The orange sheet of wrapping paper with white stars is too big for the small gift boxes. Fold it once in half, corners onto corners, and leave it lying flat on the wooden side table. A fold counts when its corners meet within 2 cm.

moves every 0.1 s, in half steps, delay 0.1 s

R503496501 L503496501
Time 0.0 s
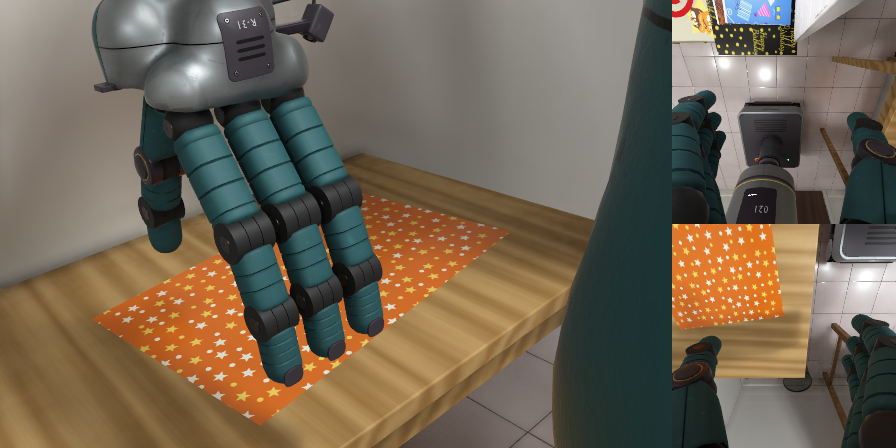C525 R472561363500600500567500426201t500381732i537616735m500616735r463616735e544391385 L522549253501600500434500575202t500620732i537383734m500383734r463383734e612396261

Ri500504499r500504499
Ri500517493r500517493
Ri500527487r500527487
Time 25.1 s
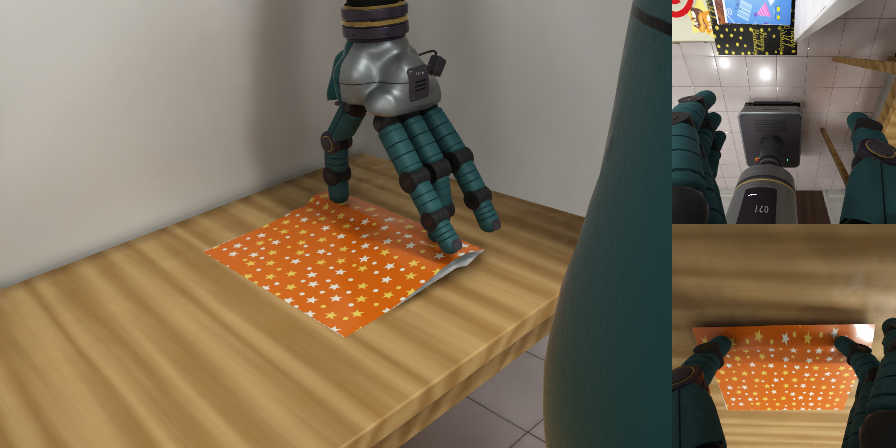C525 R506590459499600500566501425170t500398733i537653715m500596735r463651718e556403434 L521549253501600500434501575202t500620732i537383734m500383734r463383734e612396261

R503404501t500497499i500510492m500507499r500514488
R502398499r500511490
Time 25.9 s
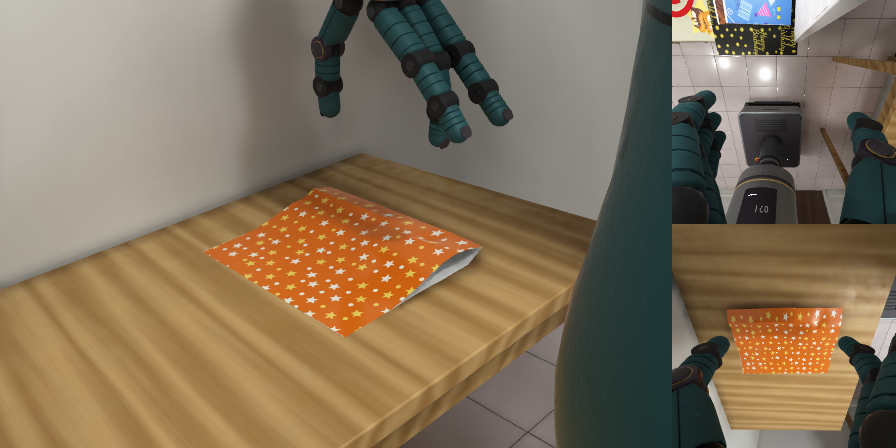C525 R506559459499600501566501425180t500395732i537664707m500603735r463664706e570387423 L522549253501600500434500575202t500620732i537383734m500383734r463383734e612396261

hold
hold
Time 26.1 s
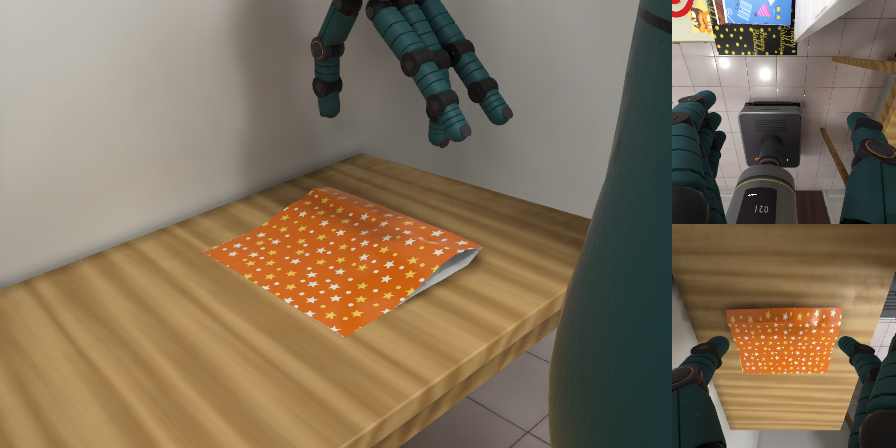C525 R506560459500600500566500425180t500395732i537664707m500603735r463664706e570388424 L521549253501600500434500575202t500620732i537383734m500383734r463383734e612396261

R504494500
hold
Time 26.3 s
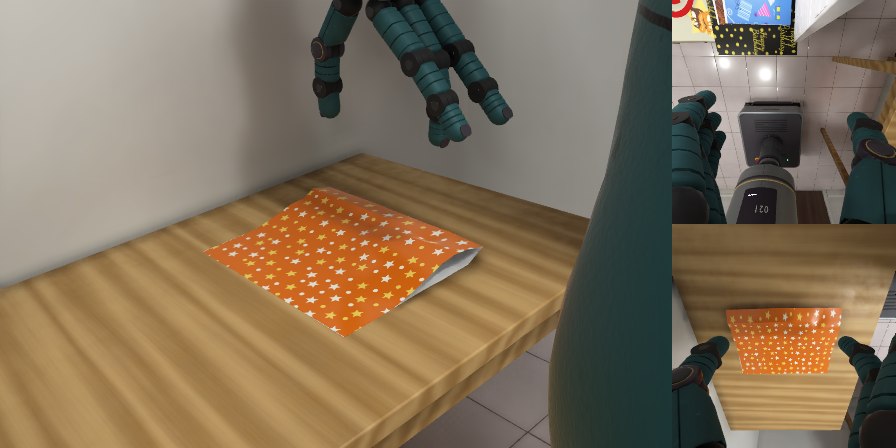C525 R506560459500600500566500425180t500395732i537664707m500603735r463664706e570387423 L522549253501600500434500575202t500620732i537383734m500383734r463383734e612396261

hold
hold
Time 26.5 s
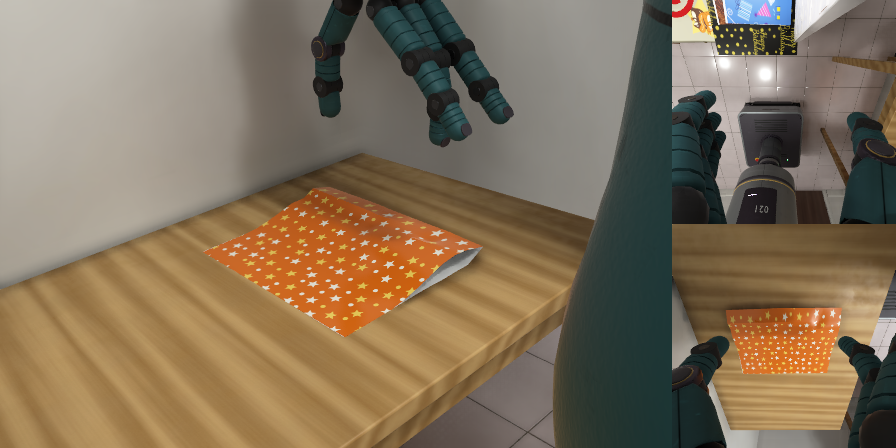C525 R506559459500600500566500425180t500395732i537664707m500603735r463664706e570387423 L522549253501600500434500575202t500620732i537383734m500383734r463383734e612396261

hold
hold
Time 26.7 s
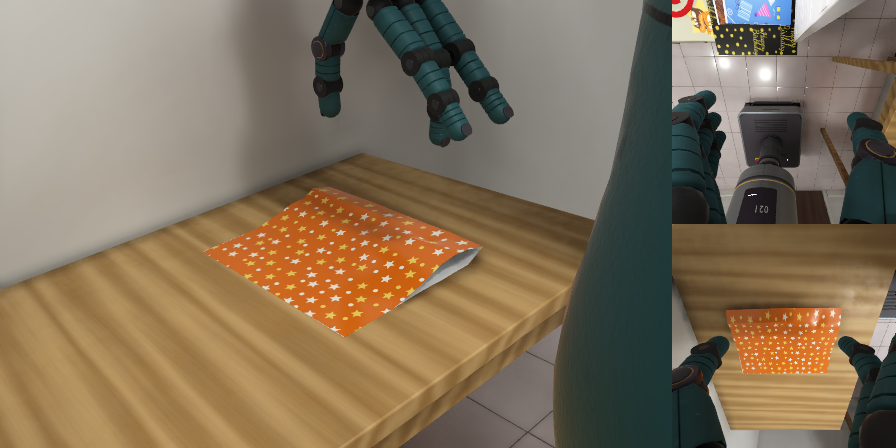C525 R506559459500600500566500425180t500395732i537664707m500603735r463664706e570387423 L522549253501600500434500575202t500620732i537383734m500383734r463383734e612396261

hold
hold
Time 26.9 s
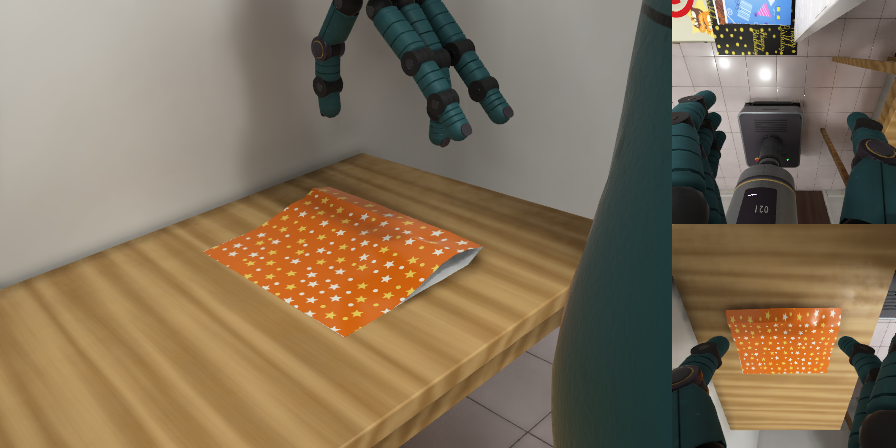C525 R506559459500600500566500425180t500395732i537664707m500603735r463664706e570387423 L522549253501600500434500575202t500620732i537383734m500383734r463383734e612396261

hold
hold
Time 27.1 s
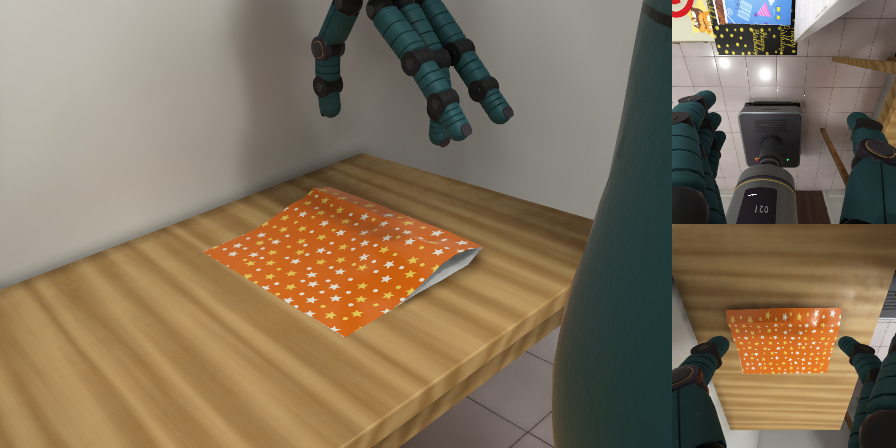C525 R506559459500600500566500425180t500395732i537664707m500603735r463664706e570387423 L522549253501600500434500575202t500620732i537383734m500383734r463383734e612396261

done
